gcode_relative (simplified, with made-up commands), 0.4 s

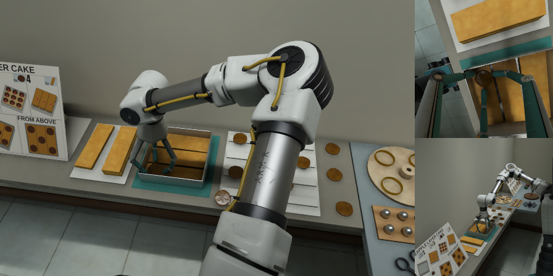R 521 22 834, -8 9 -99, 67 -73 -12, 50, tips 0 -31 199, 27 16 199, -27 16 199. Base. Camera 8 -210 1610, 64 9 -77, 11 -99 -2

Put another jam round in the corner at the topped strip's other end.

G91 G1 X-3.4 Y-39.6 Z34.7 A-0.4 B-1.1 C6.3 S57.6
M100 (thumb) 0.0 -4.0 0.0
M100 (index) 3.4 1.8 0.0
M100 (middle) -3.2 2.3 0.0
